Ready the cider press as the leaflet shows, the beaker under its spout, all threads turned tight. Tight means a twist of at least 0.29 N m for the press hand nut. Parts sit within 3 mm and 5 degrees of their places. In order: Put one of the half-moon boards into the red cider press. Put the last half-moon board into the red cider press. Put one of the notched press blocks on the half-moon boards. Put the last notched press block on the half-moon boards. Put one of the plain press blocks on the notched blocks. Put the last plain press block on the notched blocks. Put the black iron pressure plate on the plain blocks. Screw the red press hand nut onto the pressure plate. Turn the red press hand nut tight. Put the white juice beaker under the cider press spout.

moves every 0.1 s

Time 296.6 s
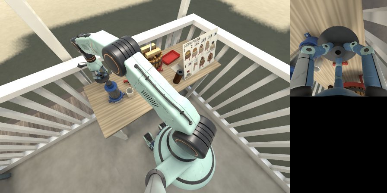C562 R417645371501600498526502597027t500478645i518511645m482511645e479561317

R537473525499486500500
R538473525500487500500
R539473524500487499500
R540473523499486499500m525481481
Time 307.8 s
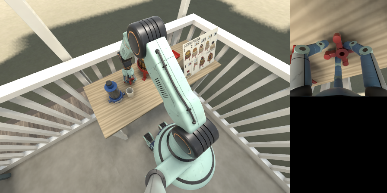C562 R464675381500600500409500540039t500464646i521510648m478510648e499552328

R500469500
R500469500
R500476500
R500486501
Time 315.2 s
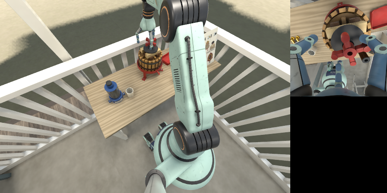C562 R501609413499600500599501486108t500438647i554531646m446531647e522539329

R495500496
R496500497
R496499498
R498499498
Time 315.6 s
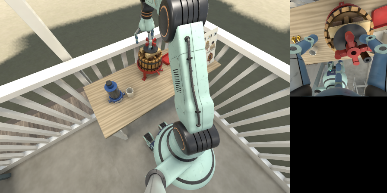C562 R499608411499600499599501486108t500438647i554531646m446531647e521538328

R506500496
R514500493
R519500483
R518500473i500501500
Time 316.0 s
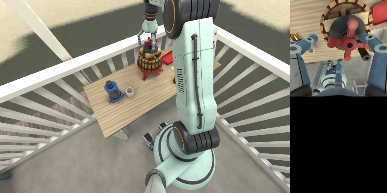C562 R505609406499600500599501487108t500438647i555529646m446531647e524533323

R505500467
R491500468i498502501
R477500477i496502501
R468500489i495500501
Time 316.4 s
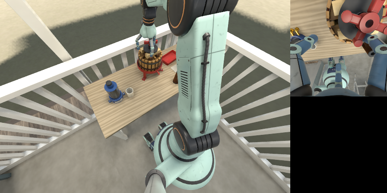C562 R500609395499600500599501486111t500438647i557535646m446531647e524525314

R467500505
R473500520i495496500
R485501530500500500500i497495500
R500501534
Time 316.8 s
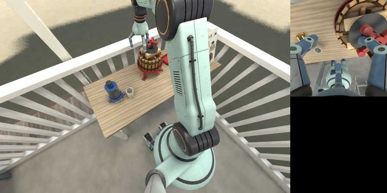C562 R491609403499600499599501486105t500438647i548531647m446531647e519532321

R517501530i503497500
R529501521i505499500
R534501505i505501500
R532501489i505502500
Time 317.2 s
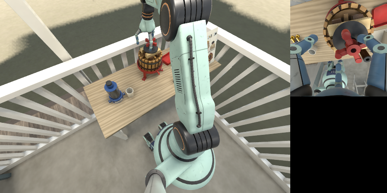C562 R502609409499600499599501486106t500438647i552527647m446531647e522537326

R522500475i504504500
R510500467i502505499
R493499468
R479499474i497503500
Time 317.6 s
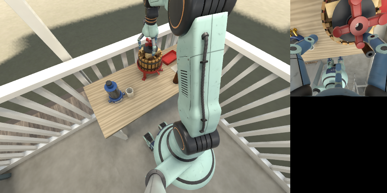C562 R505609398499600500599501486111t500438647i559532646m446531647e524526316

R470500487i495501500
R466501501i494499501
R472501518i494496501
R482500529
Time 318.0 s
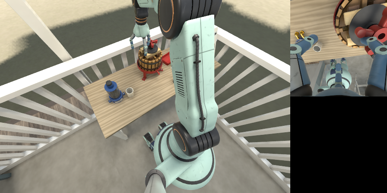C562 R491609400499600500599501486108t500438647i551535646m446531647e520529318

R498501533i498495501
R513502532i502496500
R527501522i504497500
R534501509i505499500
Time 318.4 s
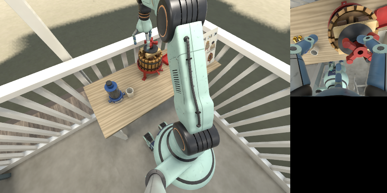C562 R498609410499600499599501486105t500438647i551527647m446531647e520538327

R532500491i505502500
R526500477i504504499
R512500469i503505499
R497500467
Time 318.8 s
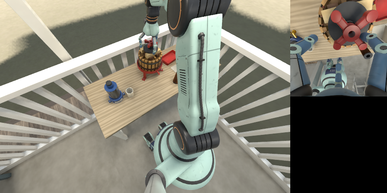C562 R506610400499600500599501486111t500438647i559530646m446531647e525529319

R481499473i498503500
R470499484i495502500
R467500500i494500501
R470501515i494498501
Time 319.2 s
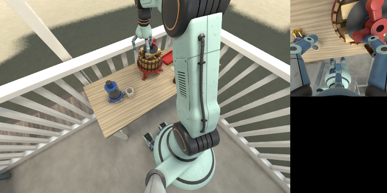C562 R494609396499600500599501486110t500438647i555536646m446531647e521527315

R481501527i495495501
R494501533i497495501
R511501532
R524502525i503498500
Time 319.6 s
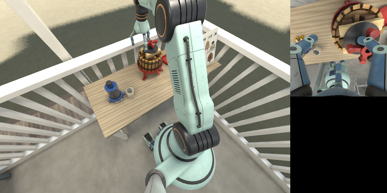C562 R494609409499600499599501486104t500438647i548530647m446531647e519537325

R532501510i506499500
R534501495i506501499
R527500480i505503499
R515499470
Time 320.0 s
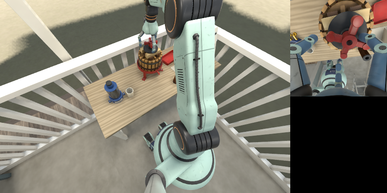C562 R506610405499600500599501486109t500438647i556528646m446531647e524532323

R499499467i501504500
R484500470i498503500
R472500482i496502501
R467500496i494500501
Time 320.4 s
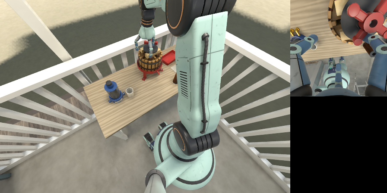C562 R498610395499600500599501486112t500438647i558535646m446531647e523525314

R470500509i494498501
R478500517i495496501
R487501519i497495501
R495501516i500496500
